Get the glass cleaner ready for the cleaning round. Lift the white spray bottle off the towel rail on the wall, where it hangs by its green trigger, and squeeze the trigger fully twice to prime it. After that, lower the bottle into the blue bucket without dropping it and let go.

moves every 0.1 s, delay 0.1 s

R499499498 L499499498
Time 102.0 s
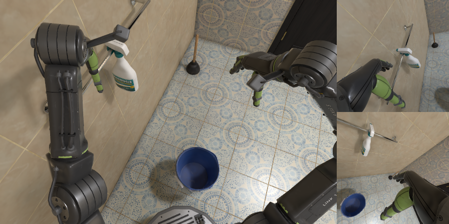C562 R551626336501600500464501593096t515488623i521606624m504606625r487607622l472604602e612627287 L451616342500600500536500407096t515512623i521394624m504394625r487393622l472396602e453619264

hold
Ri501500500r500489501l500498501
Ri502500500m501500500r500458494l502476507
Rm502500500r502436467l506446496
Rm502500500r503448447l507438468
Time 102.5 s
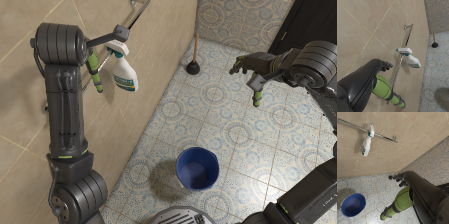C562 R551626336501600500464501593096t515488623i522605624m504606625r487579621l473590608e612627287 L451616342500600499536500407096t515512623i521394624m504394625r487393622l472396602e453619264

Ri501500500r502475456l504461454
Rl502488462
hold
Rr500501495l501500494
Rr500500498l500500498 Lm500502500
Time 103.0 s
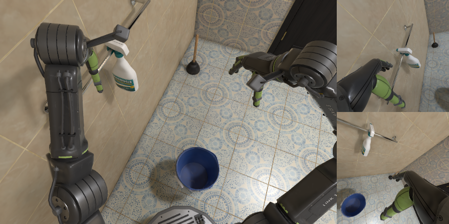C562 R551626336501600500464501593096t515488623i524605624m506606625r490539571l479539561e612627287 L451616342500600499536500407096t515512623i521394624m504394625r487393622l472396602e453619264

Rr500500498l500500499 Li498500500m500519499r500511501l500502501
Rr500500498 Li496500500m500544485r500542494l502524507
Rr500500498 Li495500500m501556462r502564467l506554496
Lm502542456r503552448l507562468
Rr500501499 Li498500500m502519468r502523454l504539454
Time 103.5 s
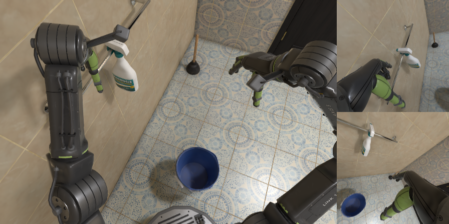C562 R551626336501600500464501593096t515488623i524605624m506606625r490540567l479539560e612627287 L451616342500600499536500407076t515512623i517395624m505447601r488449604l476436606e453619264

Lr501504475l502512462
Lm501501493
Rt500501500i500499500m500499500 Lt500499500i499501500m500500495r500501497
R495498502500501502500t500512501i500485501m500488500 L500500499502499498500t500489501i499511501r500500498l500500498
R488499507501503504500i500485501 L501502499504498496500t500489503i500511503m500500498r500499498l500500498
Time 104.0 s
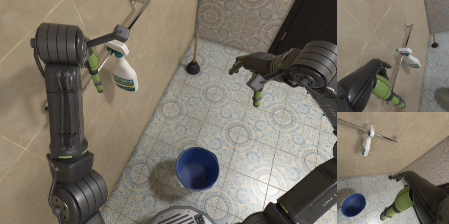C562 R551626336500600500464501593096t515488623i524604625m506606625r490540566l479539560e612627287 L451616342500600500536500407070t515511623i515396624m506456575r490460567l479461561e453619264

R478499513501506508500t500514501i500487500m500488500 L500507499506497493500t500492501i500507501r500500499l500500499e461520508
R469500519501509511500t500511500i500496500m500488500 L501511498508495489500t500491501i500509501e456524505
R463500522500511514500t500505500i500495500m500495500 L502513498510494487500t501479500i501521500m500500497r500500497l501500498e457525502
R461500523500511515500t500505500m500495500 L504513498511493487500t499500500i500501500m500500501r500500501l501500500e462524499
R461500523501511515500t500504500i500498500m500499500 L505513497511493487500t500489500i501509500m500500499r500499499l500500499e465521496
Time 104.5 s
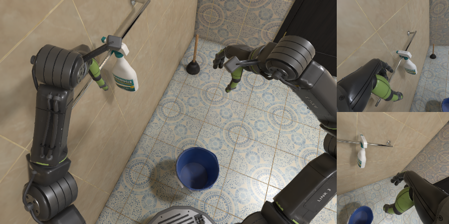C562 R536627346482598501478495597067t515506624i524587625m506588625r490540566l479539560e607625291 L453621343516597516545507411038t516490626i515418627m506456572r490460564l479461559e432630267

R461501524502511516500t500511500i500496500m500496500r500500498l500500498 L505513497510494486500t499511499i499487499m500500502r500500502l500500501e470523497
R461501523501511516500t500503500i500498500m500498500r501500500l501500500 L505514498510494486500e475526499
R461501524501512515500t500498500i500499500r500500501 L505514499511493486500
R461501524501512515500i500502500r500500501l500500501 L504513499511493487500i500496499
R460501523501511515500 L503513498511493487500
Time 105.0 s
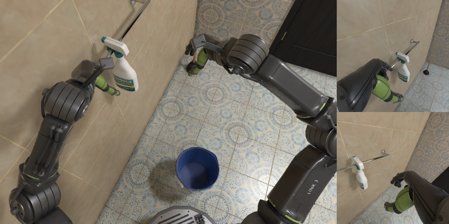C562 R513628360456589509502491600059t515511624i524584625m506585625r490540566l479539559e596623297 L457629344536585538558512420053t514499625i515406626m506456574r490460566l479461559e417643266

R460501523501511516500i500501500 L505514497511494486500
R460501523501511516500 L505514498511494486500
R461501523501512515500 L505514499511493487500
R460501523501512515500e467497508 L506514499511493487500
R461501522502511515500e465498507 L506514498511494487500e496532501
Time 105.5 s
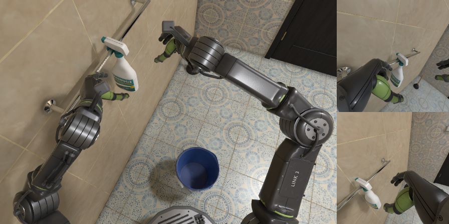C562 R491629374436574521525494597062t515508624i524585625m506585625r490540566l478539560e581622304 L460636344548564560571511431054t514500625i515405625m506456574r490460566l479461559e409659265

R462501521502511515500 L506515499511494487500
R469502518501509512500 L506515499510493487500
R478501513500506509500 L506514499511493487500
R488499507501504506500 L507514499511494487500
L508514499510494488500
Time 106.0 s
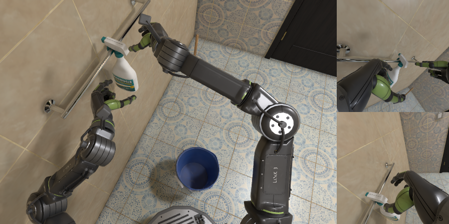C562 R473629384426558533541500591062t515508624i524585625m506585625r490540566l478539560e564623307 L463643345552537577581506442054t514500625i515405625m506456574r490460566l479461559e408676265

L507511499508495490500
L505508500506496493500
L502504500504498496500
L501501499502499498500
L500500499
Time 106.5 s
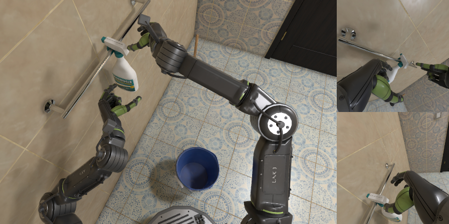C562 R473629385425557534541499591062t515508624i524585625m506585625r490540566l478539560e563623307 L465647345550521584586500448054t514500625i515405625m506456574r490460566l479461559e410687265

hold
L500499499
hold
hold
R500498498 L500498498
hold
R500498498 L500498498
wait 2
R495503500t500505500i500495500m500495500
R489507502499500500500
